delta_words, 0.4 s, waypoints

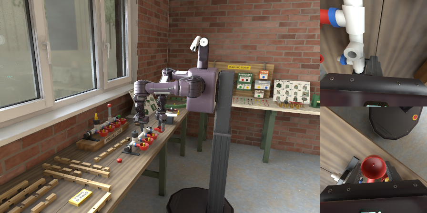R 19 613 1591, 0 100 0, 38 0 -92, 58. L -125 645 1639, 8 97 25, -95 0 32, 0. Base. Camera 692, 1 27 96, 100 -2 0

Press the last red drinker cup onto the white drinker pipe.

R down 26 cw 25 close 10 L right 1 down 1 tipaway 0 B500501500
